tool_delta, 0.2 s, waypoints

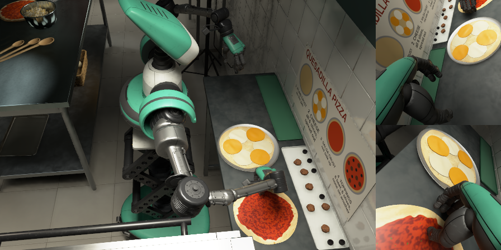R 273 1143 727, 1 100 0, -7 0 100, 36, tips 14 21 124, 21 72 125, 4 72 125, -12 73 122, -28 75 109. L 190 927 1227, 1 100 1, -66 0 76, 62, tips 15 -8 124, 24 -85 125, 6 -86 125, -9 -40 66, -21 -39 59. Base. Camera 1162, 0 73 68, 100 1 0

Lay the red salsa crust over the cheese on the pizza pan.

R500500505t500501500i500500500m500500500l500500500 L500500500500500500499t500500500i500500500r500500500l501500500
